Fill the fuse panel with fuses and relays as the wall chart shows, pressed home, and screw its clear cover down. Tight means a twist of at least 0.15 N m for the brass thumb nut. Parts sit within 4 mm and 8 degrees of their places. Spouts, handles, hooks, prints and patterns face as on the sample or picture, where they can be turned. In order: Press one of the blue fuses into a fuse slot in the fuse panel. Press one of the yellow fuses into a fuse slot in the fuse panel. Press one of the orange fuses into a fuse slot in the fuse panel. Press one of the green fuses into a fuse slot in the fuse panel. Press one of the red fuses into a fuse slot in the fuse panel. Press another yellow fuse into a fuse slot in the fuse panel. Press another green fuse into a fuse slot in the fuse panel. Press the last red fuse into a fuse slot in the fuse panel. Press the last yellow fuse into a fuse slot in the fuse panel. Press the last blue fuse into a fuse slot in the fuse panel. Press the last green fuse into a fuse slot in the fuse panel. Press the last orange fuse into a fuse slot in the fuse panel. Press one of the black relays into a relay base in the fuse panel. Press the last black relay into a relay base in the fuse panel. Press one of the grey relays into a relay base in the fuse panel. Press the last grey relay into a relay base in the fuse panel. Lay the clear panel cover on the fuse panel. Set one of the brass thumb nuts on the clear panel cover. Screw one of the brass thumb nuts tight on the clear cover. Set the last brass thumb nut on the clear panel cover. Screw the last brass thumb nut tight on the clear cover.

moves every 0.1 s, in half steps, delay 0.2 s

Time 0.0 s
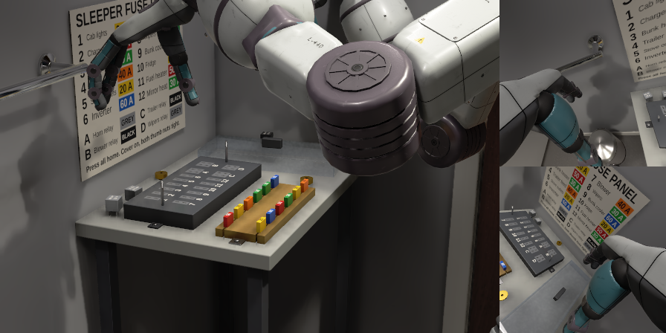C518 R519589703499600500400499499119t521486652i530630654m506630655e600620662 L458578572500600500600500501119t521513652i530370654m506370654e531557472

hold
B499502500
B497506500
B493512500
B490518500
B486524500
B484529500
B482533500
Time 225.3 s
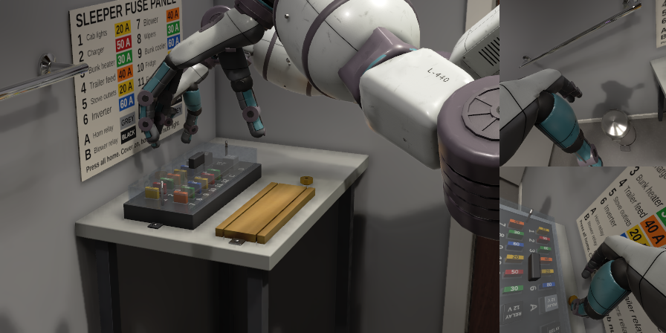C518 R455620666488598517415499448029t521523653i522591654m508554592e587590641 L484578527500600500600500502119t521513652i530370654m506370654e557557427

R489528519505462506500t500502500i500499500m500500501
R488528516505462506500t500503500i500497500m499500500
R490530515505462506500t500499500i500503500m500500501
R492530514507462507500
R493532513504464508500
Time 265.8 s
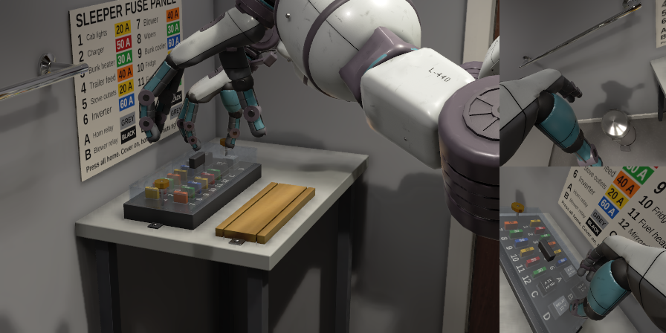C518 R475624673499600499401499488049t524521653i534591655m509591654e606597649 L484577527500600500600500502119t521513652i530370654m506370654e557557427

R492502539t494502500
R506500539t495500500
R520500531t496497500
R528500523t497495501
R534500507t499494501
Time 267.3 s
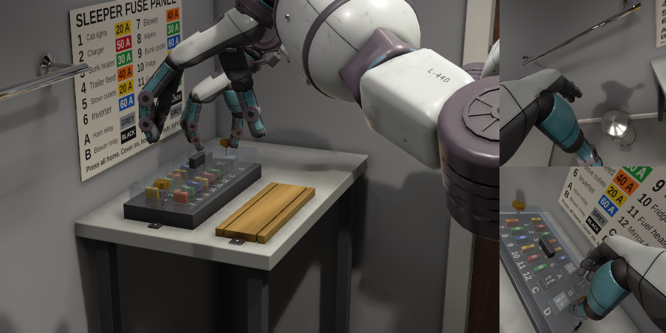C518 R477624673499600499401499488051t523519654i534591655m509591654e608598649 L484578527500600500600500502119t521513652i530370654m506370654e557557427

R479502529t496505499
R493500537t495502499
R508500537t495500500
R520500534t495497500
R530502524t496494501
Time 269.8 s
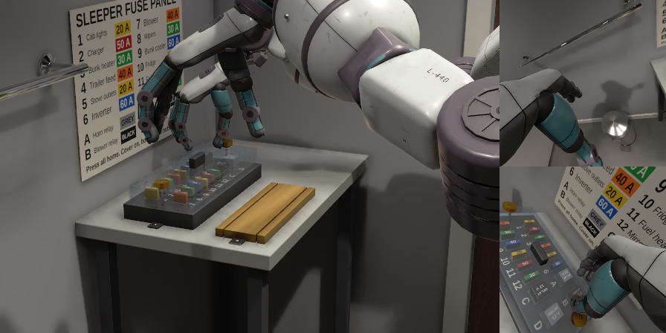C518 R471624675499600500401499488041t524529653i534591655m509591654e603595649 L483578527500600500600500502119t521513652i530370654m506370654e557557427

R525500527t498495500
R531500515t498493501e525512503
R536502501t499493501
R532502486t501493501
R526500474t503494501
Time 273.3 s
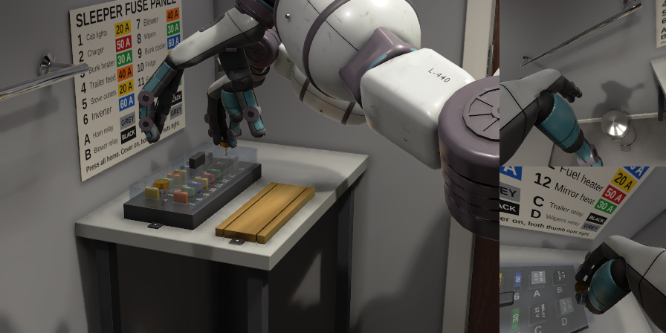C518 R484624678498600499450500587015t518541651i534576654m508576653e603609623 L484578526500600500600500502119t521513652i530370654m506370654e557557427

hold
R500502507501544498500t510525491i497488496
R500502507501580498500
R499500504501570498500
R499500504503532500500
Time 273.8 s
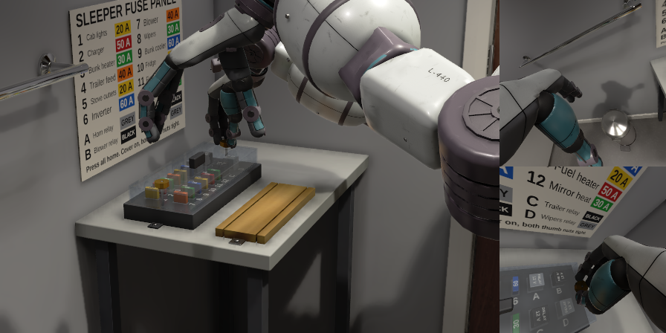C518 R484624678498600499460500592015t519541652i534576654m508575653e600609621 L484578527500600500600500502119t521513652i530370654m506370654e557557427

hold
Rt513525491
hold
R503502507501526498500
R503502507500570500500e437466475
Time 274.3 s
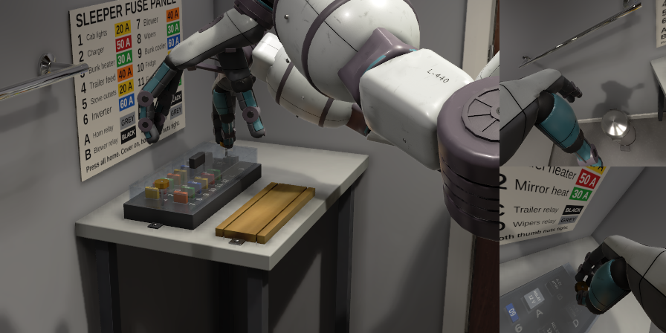C518 R484624678498600500489500599015t518541651i534576654m508577653e592607614 L484578527500600500600500502119t521513652i530370654m506370654e557557427

R503502507500580500500
R502502504501550498500
R504504505502518497500
Rt516525491m500489495
hold
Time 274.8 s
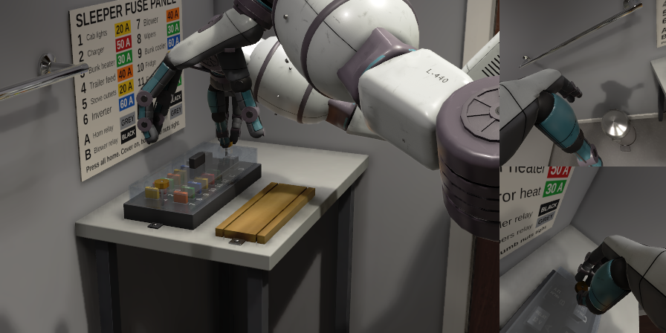C518 R483624678498600499527501596015t517541651i534576654m508578653e581601610 L483578527500600500600500502119t521513652i530370654m506370654e557557427

R504504505
R498504503t514525491m499493497
R496504502t510517495i498492497m499496498
Rt503506498i499497499m500499499
Rt500499500i501500500m501500500
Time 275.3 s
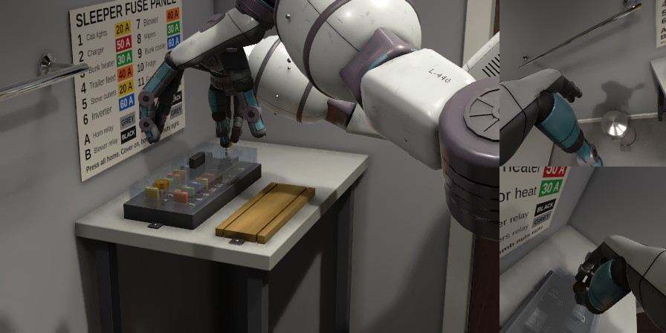C518 R484624678499600500528501596014t520541652i533576654m509575652e581600610 L484578527500600500600500502119t521513652i530370654m506370654e557557427

Ri501500500m501501500
R497504500t501500500i500501500
Rt502500500m500502500
Rt502498500i499503500m500504500
Rt503492500i499508500m500509501
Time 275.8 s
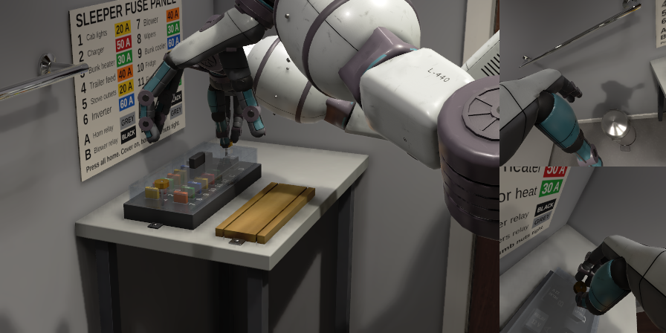C518 R484624678499600500529500596018t518538652i534577654m509576652e581600610 L484578527500600500600500502119t521513652i530370654m506370654e557557427

Rt503489501i500511500m500513502
Ri500507500m500509502
Rt501496501m500503501
Rt500500501i500500501
hold
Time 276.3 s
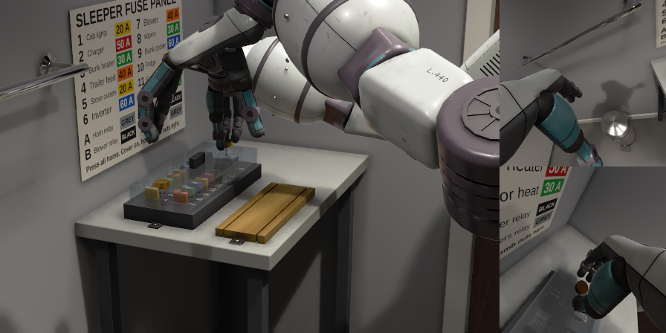C518 R483624678499600500529500596040t521528653i533588654m509589654e580600610 L483578527500600500600500502119t521513652i530370654m506370654e557557427

hold
R500498500
R502484501
R503466502500498500500t500499500i500501500m500501501
R513442507t500495500i500505500m500504501
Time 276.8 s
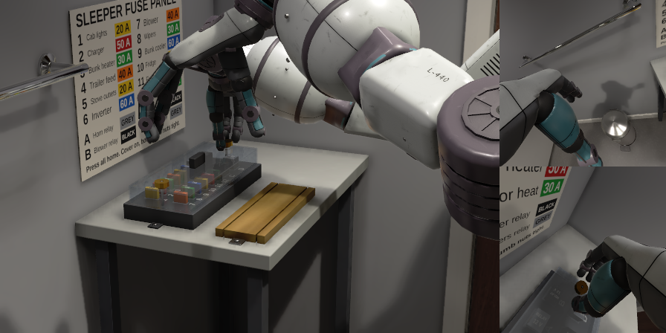C518 R483624678499600500529500596040t522528654i533588655m509589654e581600610 L484578527500600500600500502119t521513652i530370654m506370654e557557427

R528428513t500492500i500508500m500507500
R550424523t500490500i500510500m500510500
R567434533t500489500i500510500m500511500e515510503
R574448538m500507500e518514498
R569460534e519514504
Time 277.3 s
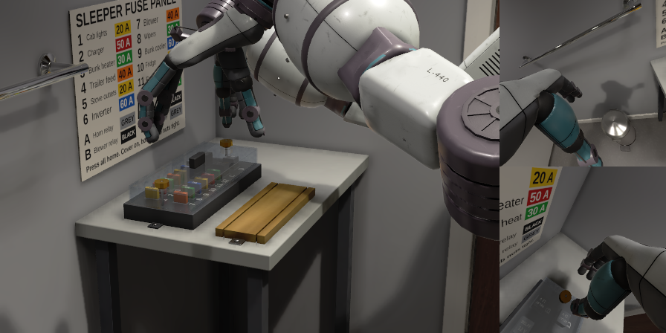C518 R489610680498600500528500596055t521520654i533596655m509596655e581600612 L483578527500600500600500502119t521513652i530370654m506370654e557557427

R551470524e512508501
R533478516e496502485
R514486508e491498481
hold
hold
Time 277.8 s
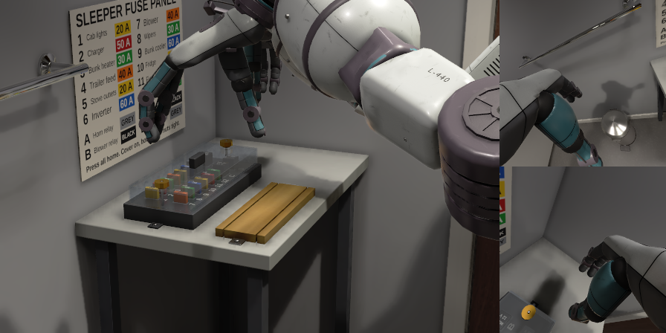C518 R504599688498600500528501596070t521513654i533603655m509603655e584602611 L484577527500600500600500502119t521513652i530370654m506370654e557557427

hold
hold
hold
hold
hold
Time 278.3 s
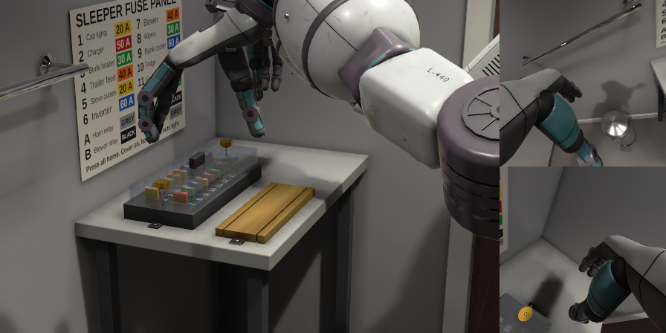C518 R504599688499600500528500596070t521513654i533603655m509603655e584602610 L484578527500600500600500502119t521513652i530370654m506370654e557557427

hold
hold
hold
hold
hold
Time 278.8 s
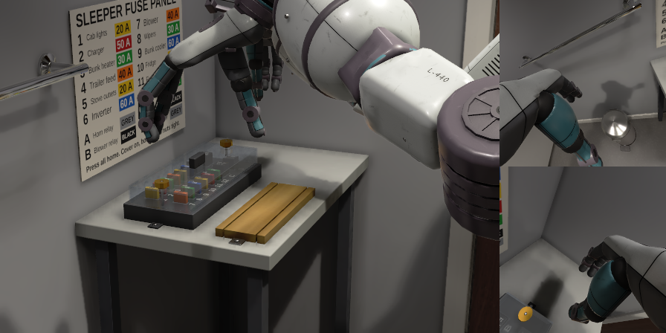C518 R504599688499600500528500596070t521513654i533603655m509603655e584602610 L484578527500600500600500502119t521513652i530370654m506370654e557557427

hold
hold
hold
hold
hold
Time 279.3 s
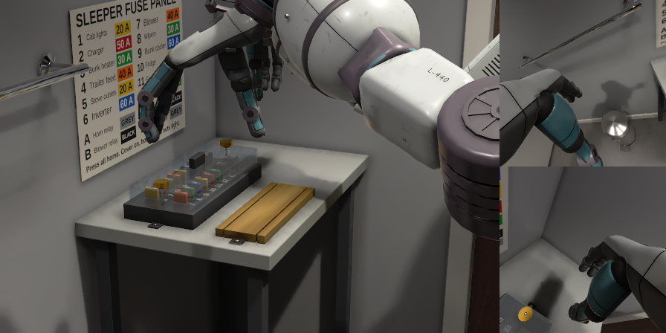C518 R504599688499600500528500596070t521513654i533603655m509603655e584602610 L484578527500600500600500502119t521513652i530370654m506370654e557557427

done
